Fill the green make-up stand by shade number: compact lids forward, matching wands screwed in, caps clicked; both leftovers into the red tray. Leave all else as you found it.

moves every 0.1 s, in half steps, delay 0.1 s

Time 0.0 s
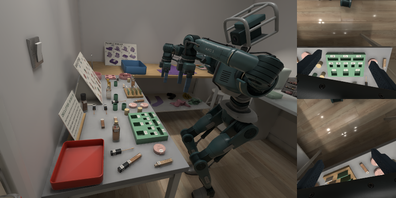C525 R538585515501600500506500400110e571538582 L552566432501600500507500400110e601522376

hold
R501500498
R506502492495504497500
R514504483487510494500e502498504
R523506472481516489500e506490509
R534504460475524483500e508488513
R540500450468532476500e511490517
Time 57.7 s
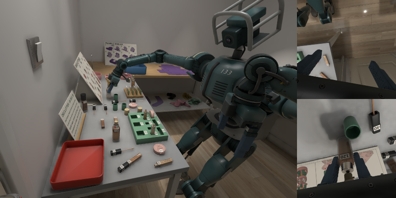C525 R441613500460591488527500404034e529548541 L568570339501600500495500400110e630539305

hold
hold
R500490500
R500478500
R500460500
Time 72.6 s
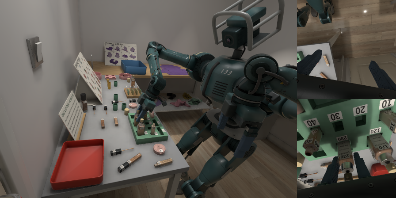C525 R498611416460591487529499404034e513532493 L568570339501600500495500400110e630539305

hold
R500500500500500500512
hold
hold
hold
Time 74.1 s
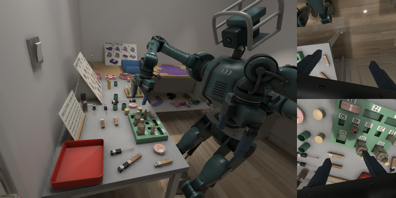C525 R497589434487599496581508442072e517523510 L568570339501600500495500400110e630539305

R494496585541418482500e504500512
R491510585542420487500e502502511
R488520583542422494500e502502511
R486534582542422502500e503504514
R484544578542424506500e503506517
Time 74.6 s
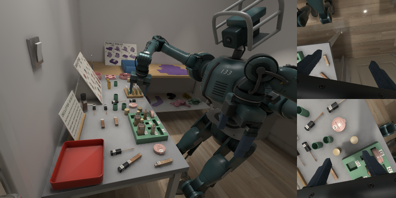C525 R494593457487596526598509517072e519524514 L568570339501600500495500400110e630539305

R482550574540426512500e504508519
R482554570538428516500e505512525
R483560565536430514500e505524532
R483560558534436513500e503542538
R488554540522456510500e501550532
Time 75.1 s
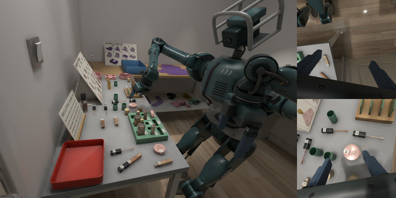C525 R489609476451579537562501579072e520530522 L568570339501600500495500400110e630539305

R494546520511478505500e498546521
R498528506503492502500e498528506
Re499512502
hold
hold
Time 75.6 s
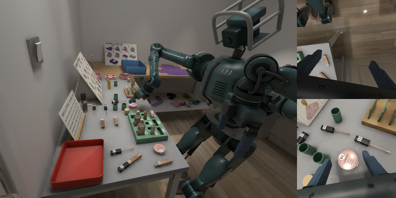C525 R489614478448577536557500582072e519536524 L568569339501600500495500400110e630539305

R501508498
R501516498
R500524500
R498530499e495526497
R500534500e497538501
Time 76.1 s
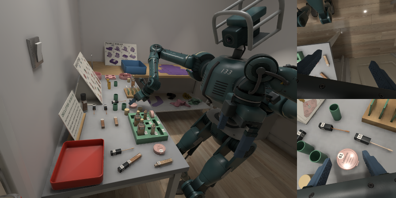C525 R489619477448577536557500582072e518540523 L568570339501600500495500400110e630539305

R500532500e498534496
R500522500
R500510500
hold
R500502500
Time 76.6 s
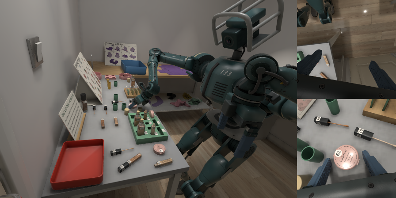C525 R489624478448577536557500582072e518544523 L568570339501600500495500400110e630540305

R500502500500500500476
hold
hold
hold
hold
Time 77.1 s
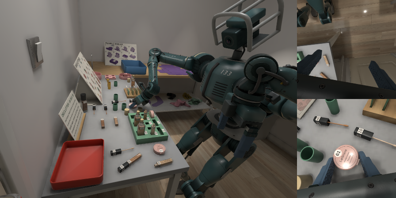C525 R489624478448577536557500582056e518544523 L568570339501600500495500400110e630540305

hold
R500478500
R503454495498504499490
R516436477489522495500
R530430455478540490500
R542434437468556486500
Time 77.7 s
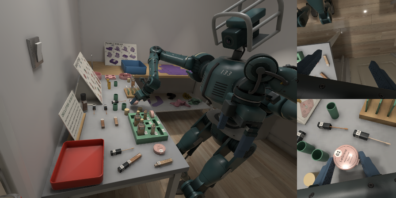C525 R492612473456582537569504572056e518539523 L568570339501600500495500400110e630540305

R549444427462566484500e488482468
R553448420458570484500
R553452417457570486500
R553460413456572490500
R552468407454574493500e494496479
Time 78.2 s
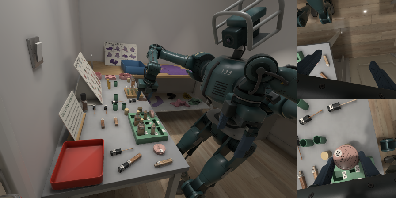C525 R506598451487597520599510513056e516537516 L568570339501600500495500400110e630539305

R549478405454574501500
R547488404454576508500
R543504406456576516500
R539514408457574522500
R536522413461572527500
